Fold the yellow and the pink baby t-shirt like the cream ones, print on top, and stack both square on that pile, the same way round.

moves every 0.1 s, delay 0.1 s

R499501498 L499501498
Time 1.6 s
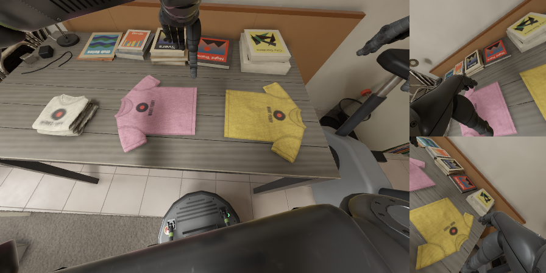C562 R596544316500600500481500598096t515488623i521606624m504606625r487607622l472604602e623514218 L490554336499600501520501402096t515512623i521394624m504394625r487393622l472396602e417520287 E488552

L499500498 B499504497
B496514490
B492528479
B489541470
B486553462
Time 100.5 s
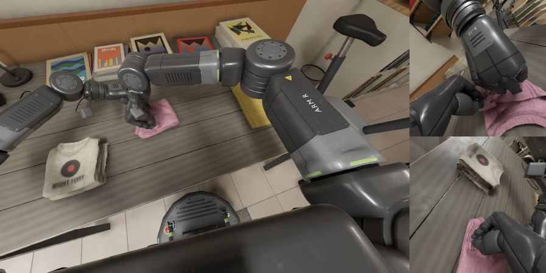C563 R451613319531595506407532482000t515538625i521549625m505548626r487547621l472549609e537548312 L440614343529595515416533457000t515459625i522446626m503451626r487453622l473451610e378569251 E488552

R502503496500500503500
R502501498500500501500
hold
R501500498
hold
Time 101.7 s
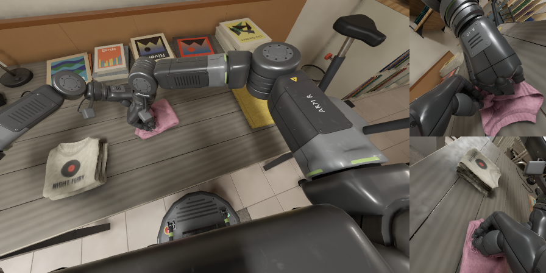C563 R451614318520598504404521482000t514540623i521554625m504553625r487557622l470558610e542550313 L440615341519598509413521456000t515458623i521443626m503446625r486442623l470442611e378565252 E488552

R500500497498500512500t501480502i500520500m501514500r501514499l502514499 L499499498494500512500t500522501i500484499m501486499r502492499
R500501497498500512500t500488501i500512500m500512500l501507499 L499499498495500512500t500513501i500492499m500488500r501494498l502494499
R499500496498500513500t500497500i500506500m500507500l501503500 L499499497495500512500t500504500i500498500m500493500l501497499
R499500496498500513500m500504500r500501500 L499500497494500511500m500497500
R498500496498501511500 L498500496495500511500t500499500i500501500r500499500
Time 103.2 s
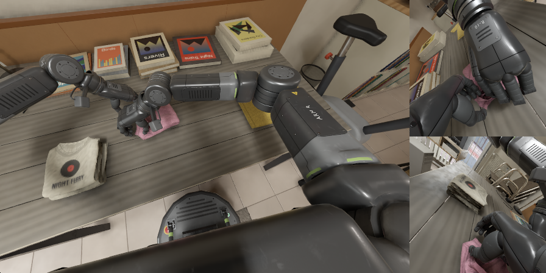C563 R440613312488599498402488481034t515523625i521571626m504571625r487571621l473574610e548562312 L428613335489599495411488456033t515477624i521429625m504429625r488429621l472426609e378555255 E488552

R497482495501500493500 L497483496503500494500
R502478499502500493500 L502478499503500493500
R506477501502500493500 L507477501503500494500
R506484501 L506485501502500496500
hold
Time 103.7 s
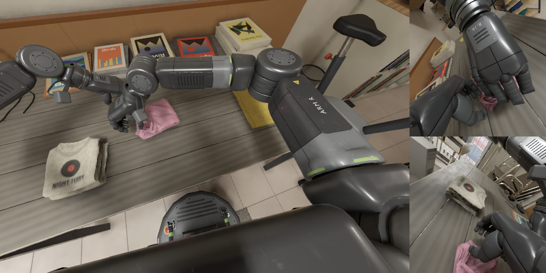C563 R440603312500600500402500481034t515523625i521571626m504571625r487571621l473574610e542551313 L429603335500600500411500455033t515477624i521429625m504429625r488429621l472426609e375554251 E488552

L501500499
hold
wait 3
L502499498
hold
L502499498
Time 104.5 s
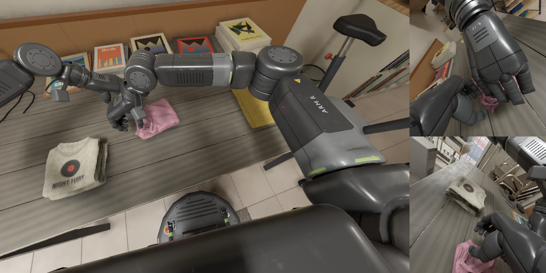C563 R440603312500600500402500481034t515523625i521571626m504571625r487571621l473574610e542551313 L429603335500600500411500455033t515477624i521429625m504429625r488429621l472426609e375554251 E488552

hold
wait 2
R507498500501501500500 L503499499t500503500i500496500m500496500r500496500l500497500
R514496501501502500500 L505498500500499501500
R524493503500503500500e516501502 L508497500
R530492503500504500500 L510497500499499502500
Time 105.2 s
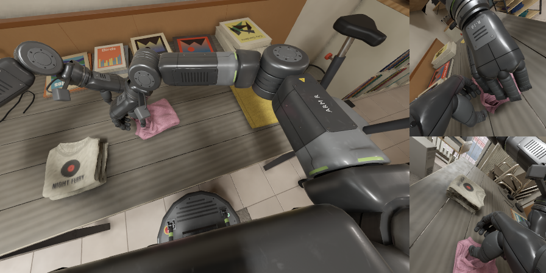C563 R445602313500600500401500483034t515523625i521571626m504571625r487571621l473574610e548550314 L430602335500600500411500455039t515480624i521426625m504426625r488425621l472424609e376553252 E488552

R535490505500506500500 L511498501499499502500
R538489505500507499500 L513498501499499502500
R539489505500507499500 L514498501499499503500
R539490504500507500500 L515498501499499503500
R540490505500508500500e533499496 L516499501499499503500e518499526
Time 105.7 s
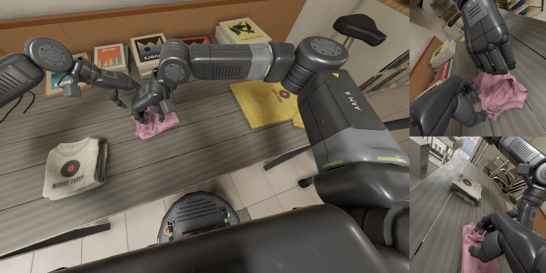C563 R463596316500600500400500494034t515523625i521571626m504571625r487571621l473574610e566546313 L436601337496600498412495453040t515480624i521425625m504426625r487425621l472423609e378552256 E488552

R540490505500508499500 L516499501499499503500e518499525
R540491505500508499500 L516499501499500503500e519500525
R540492504500509500500 L516499501499499502500
R540492504500509500500 L516500502498499502500
R540492504500510499500 L517500502498499503500
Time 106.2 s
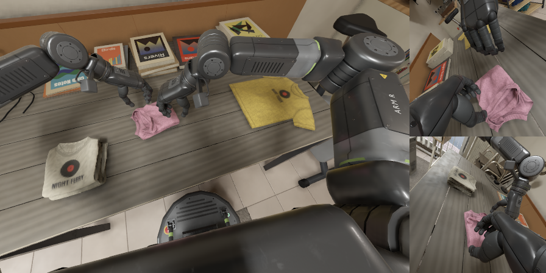C563 R482591319499600500400499509034t515523625i521571626m504571625r487571621l473574610e586543308 L443601338492600496413491452040t515480624i521425625m504426625r487425621l472423609e382549261 E488552

R539493504500510499500 L518502501498499503500
R540493503500511500500 L518502501499499503500
R540493503500511500500e527501484 L519503501499499503500
R540493503500512499500e526499483 L519504502499499504500
R540493503500513499500e525500482 L519506502498499504500
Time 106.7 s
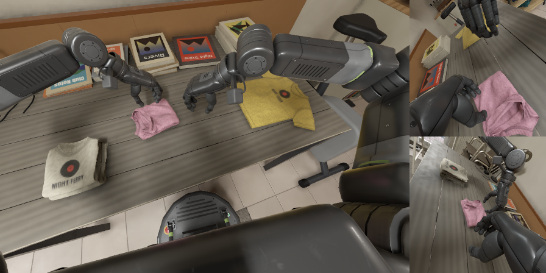C563 R502588322500600501404499528034t515523625i521571626m504571625r487571621l473574610e604541297 L452602339486599492414484451040t515480624i521425625m504426625r487425621l472423609e388548268 E488552

R540494503500513500500e523502481 L520506501498499504500
R540494503500514500500 L521507501498499503500
R539494502500514500500 L521507501498499503500
R536495501499514499500 L520508501498499503500
R532496501499512499500 L518507500499500504500
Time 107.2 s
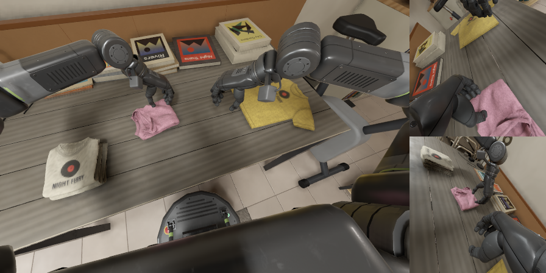C563 R522585324500600500413499550034t515523625i521571626m504571625r487571621l473574610e619542283 L461606341481597488416478451040t515480624i521425625m504426625r487425621l472423609e396548276 E488552

R526497501500510500500 L514506500499500503500
R518498500500507500500 L510504499
R509499499500504500500 L505502499
hold
L499501498
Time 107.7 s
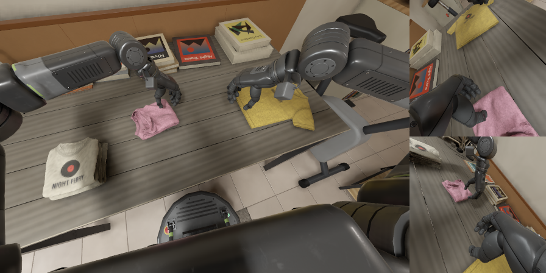C563 R530584325499600500420499559034t515523625i521571626m504571625r487571621l473574610e624543276 L466607341478597487417475451040t515480624i521425625m504426625r487425621l472423609e400548279 E488552

L499501498500500501500
hold
hold
L500501495
L499504491
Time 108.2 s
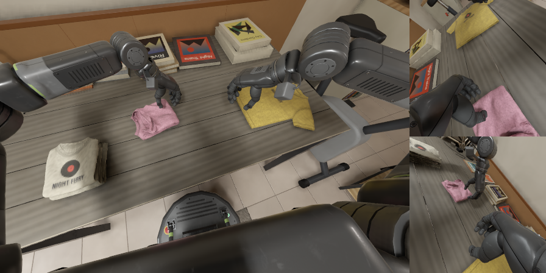C563 R530584325500600500420500559034t515523625i521571626m504571625r487571621l473574610e624543276 L466608341477597487417474451040t515480624i521425625m504426625r487425621l472423609e400548279 E488552

L497507487e503507502
L496508485
L494507484
L493508483
L490507483
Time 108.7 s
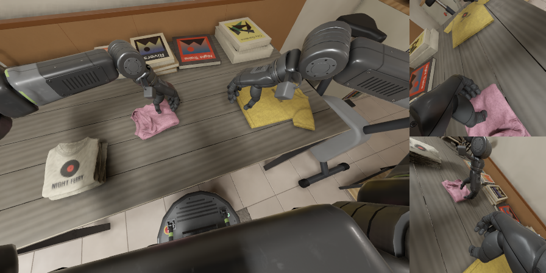C563 R530584324500600500419500559034t515523625i521571626m504571625r487571621l473574610e624543276 L464611335477597487417474451040t515480624i521425625m504426625r487425621l472423609e395548275 E488552

L489506484
L486504486
L485504487
L483503488
L482503487
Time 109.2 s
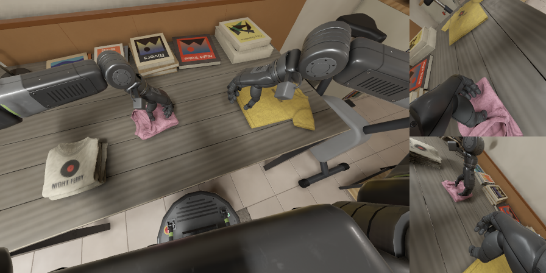C563 R530584325500600500419500559034t515523625i521571626m504571625r487571621l473574610e624543276 L458613329478597487417474451040t515480624i521425625m504425625r487425621l472423609e390549271 E488552

L482502488
L483502488
L483501488e496503495
L483501488e496502495
L483501488
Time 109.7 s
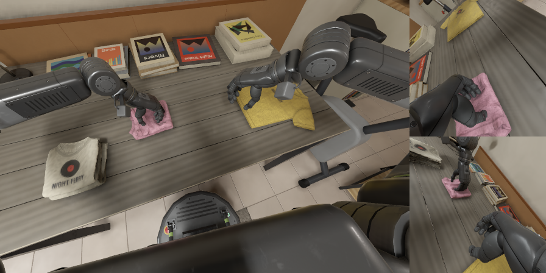C563 R530584325500600500419500559034t515523625i521571626m504571625r487571621l473574610e624543276 L448614324478597487417474451040t515480624i521425625m504425625r487425621l472423609e382549262 E488552

L483502488
L483501488
L483501488
L483501488
L483501488
